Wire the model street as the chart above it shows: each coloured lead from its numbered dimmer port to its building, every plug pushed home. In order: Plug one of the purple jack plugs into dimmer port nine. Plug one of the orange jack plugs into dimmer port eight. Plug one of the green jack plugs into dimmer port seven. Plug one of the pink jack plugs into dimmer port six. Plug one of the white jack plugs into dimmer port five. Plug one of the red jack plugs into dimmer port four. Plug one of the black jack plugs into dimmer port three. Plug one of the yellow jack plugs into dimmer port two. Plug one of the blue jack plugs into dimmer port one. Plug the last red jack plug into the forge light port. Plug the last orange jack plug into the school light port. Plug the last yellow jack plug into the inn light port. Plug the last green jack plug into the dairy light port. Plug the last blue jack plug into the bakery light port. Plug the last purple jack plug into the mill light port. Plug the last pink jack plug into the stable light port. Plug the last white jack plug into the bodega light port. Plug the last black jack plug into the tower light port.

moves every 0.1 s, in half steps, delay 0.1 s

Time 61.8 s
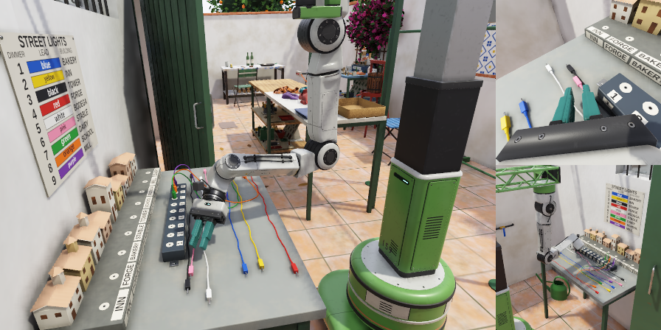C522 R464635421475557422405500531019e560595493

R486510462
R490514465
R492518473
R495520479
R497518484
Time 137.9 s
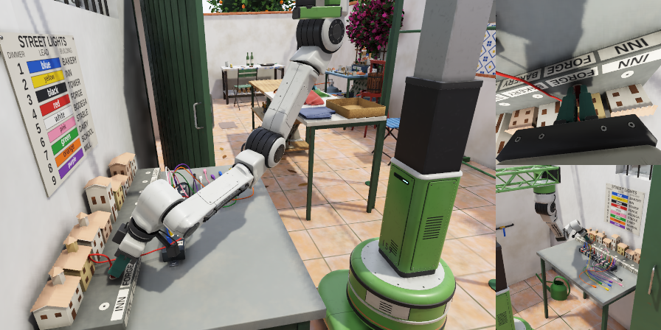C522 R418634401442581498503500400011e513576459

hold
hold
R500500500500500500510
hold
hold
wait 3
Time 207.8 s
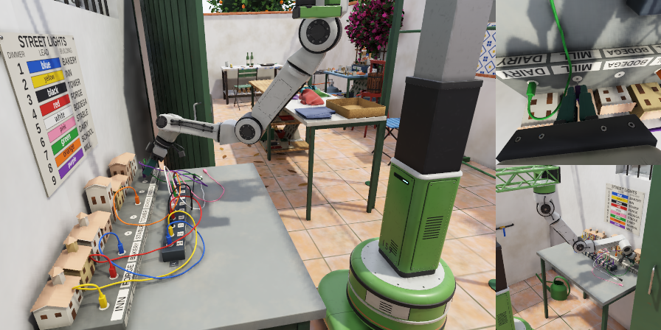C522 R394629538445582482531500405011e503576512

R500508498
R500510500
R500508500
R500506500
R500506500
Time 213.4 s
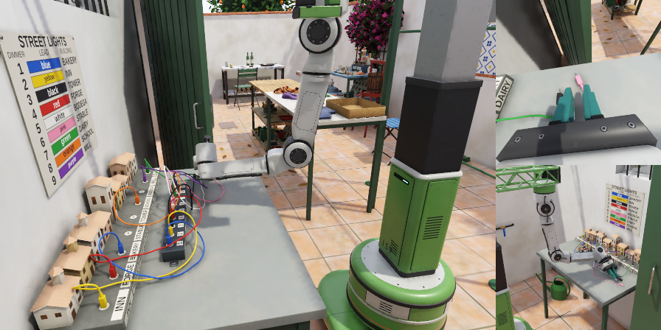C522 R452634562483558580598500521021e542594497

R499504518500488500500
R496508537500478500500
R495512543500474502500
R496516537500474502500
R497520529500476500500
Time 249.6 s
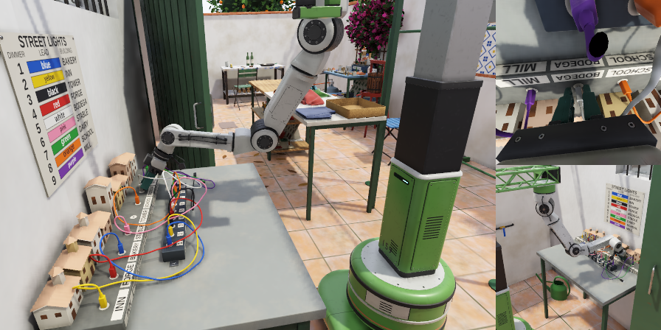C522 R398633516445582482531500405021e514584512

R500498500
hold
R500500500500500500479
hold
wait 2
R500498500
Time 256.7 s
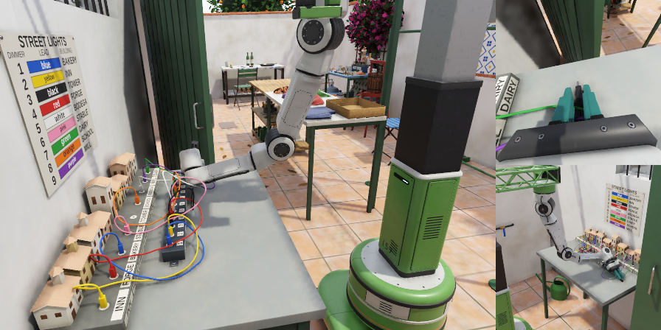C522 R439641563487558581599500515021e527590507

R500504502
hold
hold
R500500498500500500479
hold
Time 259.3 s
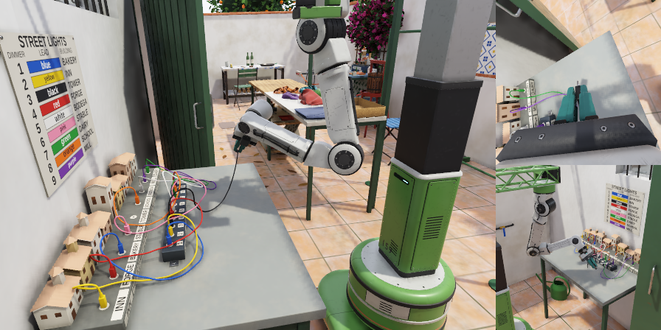C522 R487606542461577551590543504011e574589467

R451462398470502515500
R445468397468502513500e474510512
R441472398468502513500e468510515
R441474398465502512500e465512522
R439476398465504512500e460514531
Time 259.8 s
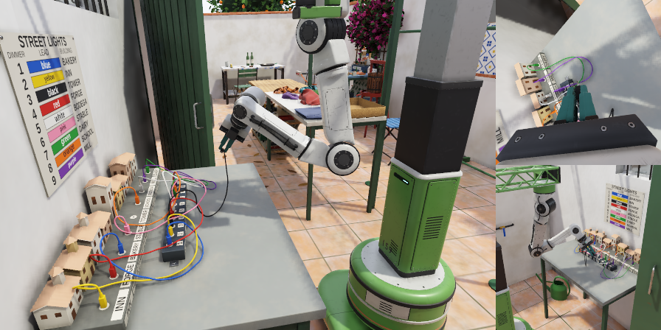C522 R474597516451582529584554488011e568591470

R436480401465506510500e452516540
R430482404465506508500e441516552
R423486409462506506500
R417490414462508504500
R413492425462512502500
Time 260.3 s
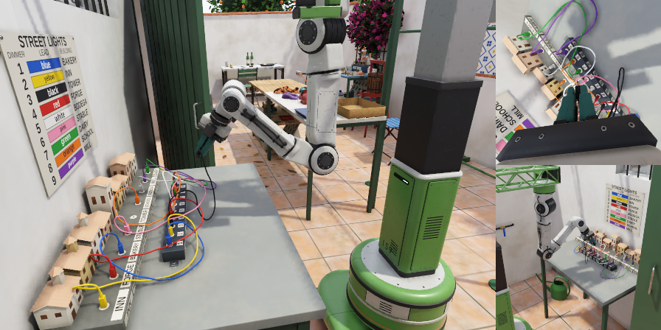C522 R455593491447584506578552465011e552595485

R406496434464514500500
R402502443464514500500
R397508450463516498500
R396520458461522496500
R397532466461526494500
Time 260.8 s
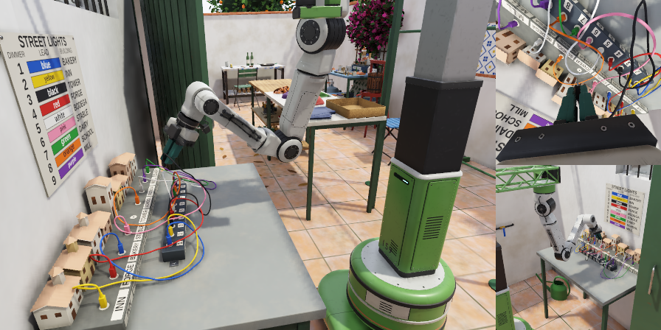C522 R432593477447584488573537442011e532591505

R406552472463528494500e447478523
R418568479465532494500e461482510
R435580486468534491500
R450584490472532492500
R467580493481524493500
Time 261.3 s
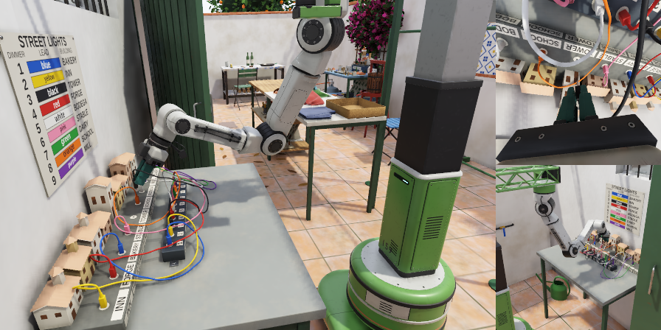C522 R411610471448582475555509417011e519586510

R479570497489518496500
R488558502493512497500
R492548501496508499500
R496536501
R498528500500502500500
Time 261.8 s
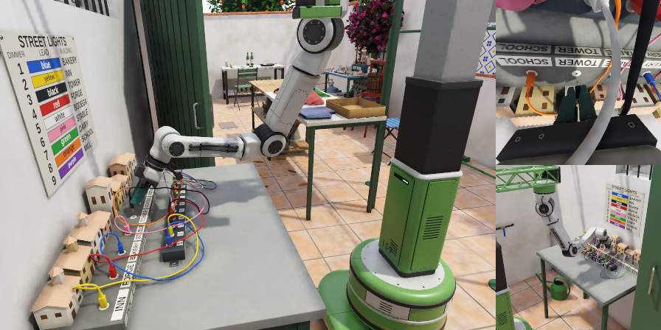C522 R406626470448581474544500410011e519586507

R500516500
R500506500
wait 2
R500502500
R500506500
R500508500
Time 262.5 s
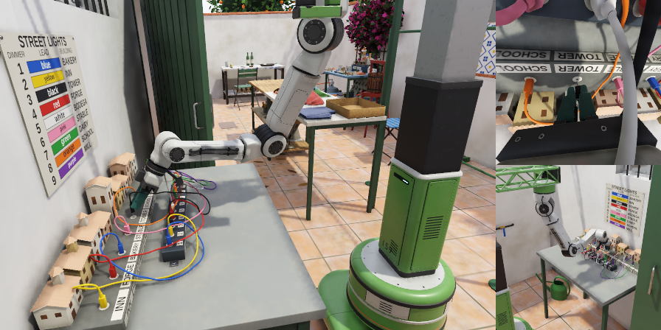C522 R406629470448581475544500410011e519586506

R500508500
R500508500
R500508500
hold
hold
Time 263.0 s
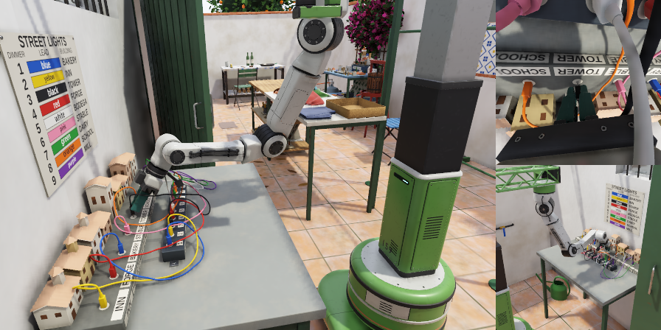C522 R406631470447581474544500410011e519587506

R502504500
hold
R502506502
R502512502
R502518502
R502522502
R504524501
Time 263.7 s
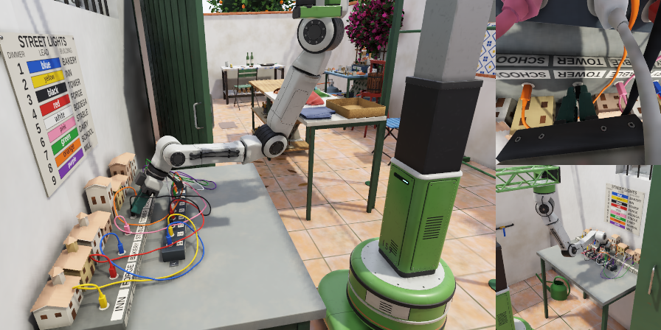C522 R406632470447580474544500410011e519587506

hold
hold
R502506502
R502500502
hold
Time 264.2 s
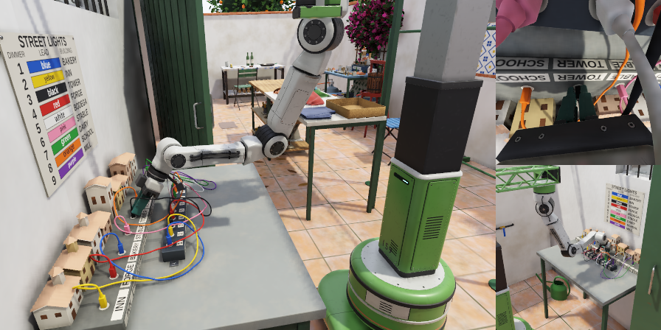C522 R406634470447581474544500410011e520587506

R502498502
hold
hold
R502498502500500498510
hold
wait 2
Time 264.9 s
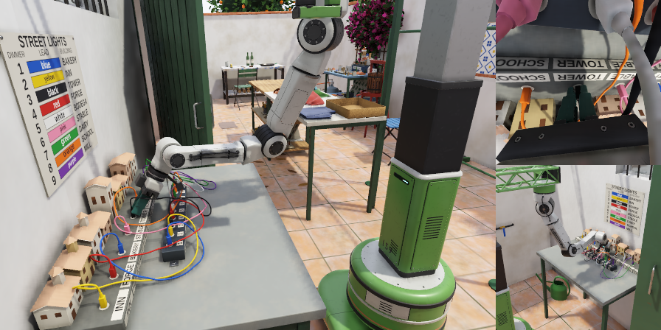C522 R406634470447581474544500410011e519587506

hold
hold
R504486501
R513460506
R526436510
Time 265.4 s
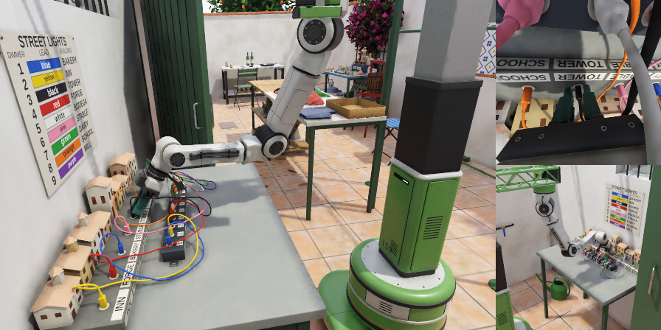C522 R407632470448581474544500410021e520587506

R540424512e527512504
R553422514
R563426514
R573434515
R581446515
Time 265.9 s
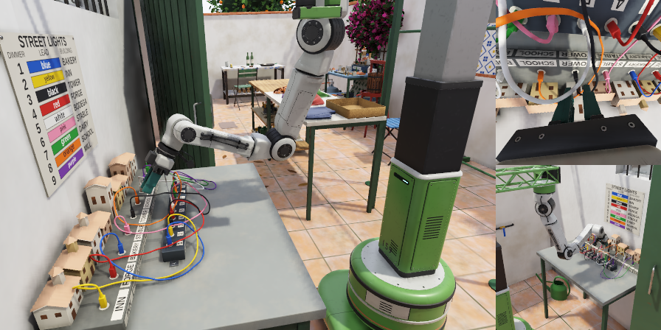C522 R418614473447581474544500410021e528590505

R569462511
R535484504
hold
R500500500
hold
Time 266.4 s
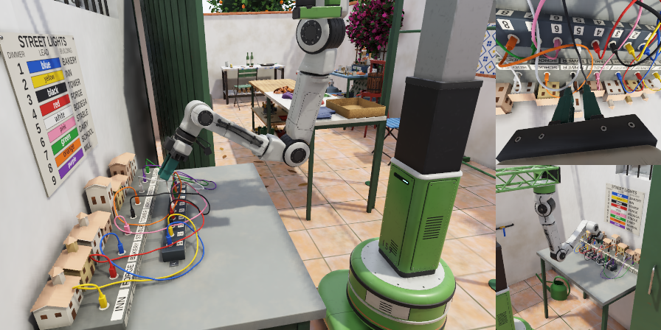C522 R431605476447581474544500410021e538593499

R523494502500500500540
R560484509500500500540
R589480512500500500540
R597484513502502500540
R591490512502500500540
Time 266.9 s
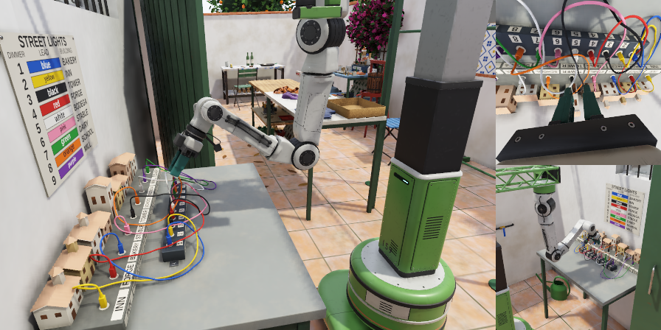C522 R445602477447581474544500410029e552595488

R583496511500500498540e570490432
R571500511500500498540e561488438
R560502507502500500540
R541502506502500500534
hold
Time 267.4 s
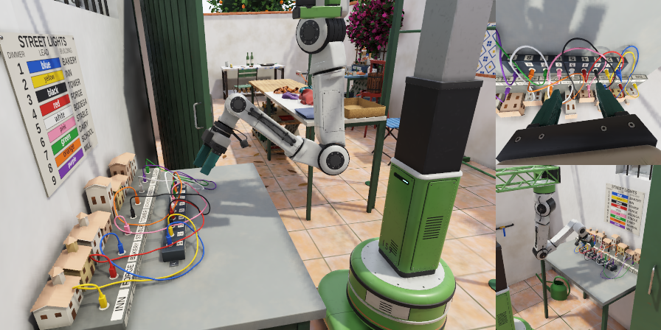C522 R463601480447581475544500410069e566592475

hold
hold
hold
R502500500
hold
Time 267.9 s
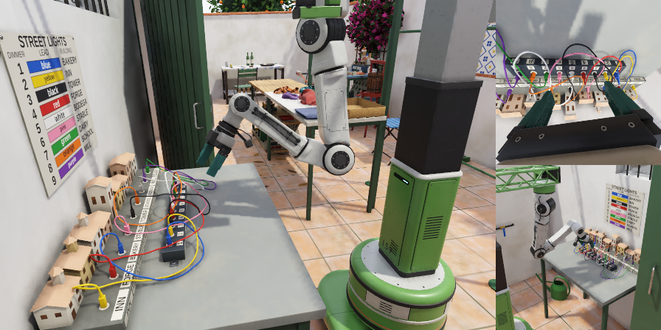C522 R465602480448581475544500410094e567592473

hold
hold
hold
hold
hold
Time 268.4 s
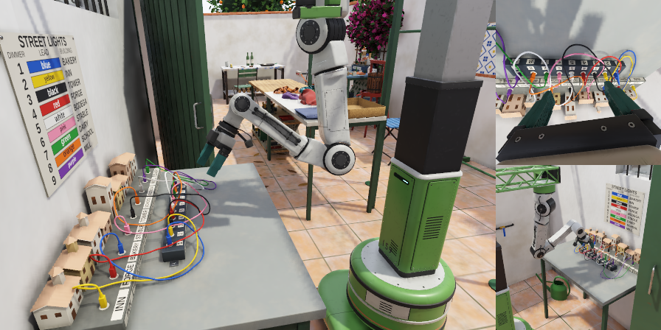C522 R465602480448581475544500410094e568592473

hold
hold
hold
hold
hold
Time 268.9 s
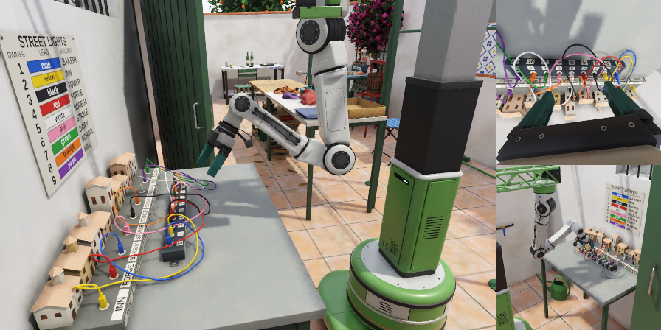C522 R465602480448581475544500410094e568592473

done
